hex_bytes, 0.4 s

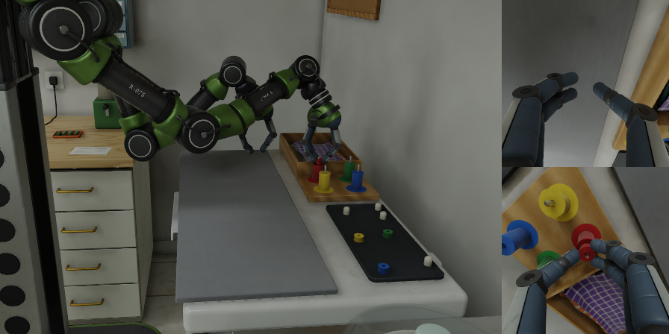R 199 425 1280, -4 100 -4, -92 -2 39, 11, tips 0 -14 145, 12 15 147, -12 13 146. L 26 433 1380, 0 100 0, 99 0 13, 19, tips 0 18 145, 12 -17 146, -12 -17 146. Base. Camera 513, 1 34 94, 100 -2 0

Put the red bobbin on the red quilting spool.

8007FF805800800800FFF8008008008007F17FE80080A80C800800800800800800D8E800800800800800800800800800800800800
